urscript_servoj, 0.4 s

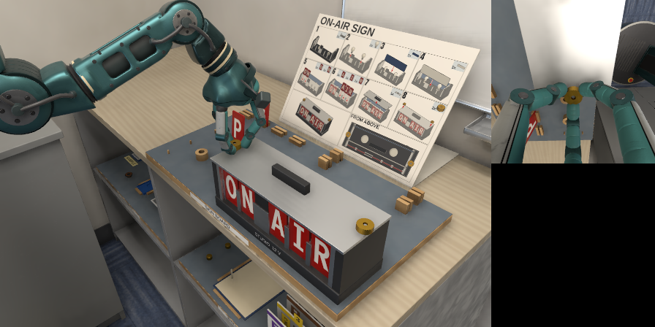R joints -7 16 94 -14 -73 -160, 531 34 152, 0 0 -100, -97 22 0, 20, tips 0 -18 153, 15 9 153, -17 10 152. Torso joints 830. Base. Camera 345 -598 555, 25 78 -57, 94 -35 -6
servoj([-0.1300, 0.2798, 1.6418, -0.2359, -1.2665, -2.7936])
rq_move(220)
set_thumb([0.000, -0.018, 0.153])
set_index([0.015, 0.009, 0.153])
set_middle([-0.017, 0.010, 0.152])
set_torso([0.830])
set_base([0.000, 0.000, 0.0000])

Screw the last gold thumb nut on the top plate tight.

servoj([-0.2225, 0.3914, 1.4670, -0.6404, -1.5738, -2.0283])
rq_move(251)
set_thumb([0.000, 0.002, 0.141])
set_index([-0.011, -0.006, 0.135])
set_middle([0.012, -0.006, 0.135])
set_base([0.000, 0.000, -0.0001])
